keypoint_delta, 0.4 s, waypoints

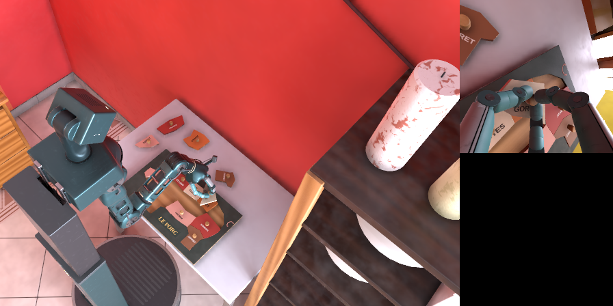R 48 1659 805, 53 76 -38, -19 -32 -93, 8, tips 0 -15 152, 5 3 147, -14 8 152. Base. Camera 1736, 7 86 51, 100 -8 0

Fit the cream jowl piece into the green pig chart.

R328501512515497553535503569t500509496i498498499m511491493 B500500500
